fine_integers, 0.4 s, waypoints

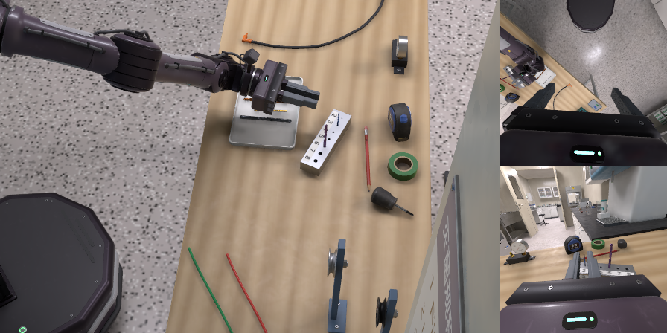R 672 -431 945, 64 -75 -13, -76 -65 0, 13. L 511 -36 1275, 0 0 -100, 0 100 0, 110. Camera -47 -1363 2295, 30 51 -80, 84 -54 -3
67168,-43133,94548,18307,-8455,16128,1284,51145,-3596,127464,-20,-31398,-35,11000

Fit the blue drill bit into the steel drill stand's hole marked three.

65099,-40662,99110,18216,-8437,16098,5946,51110,-3539,127475,-20,-31397,-41,11000
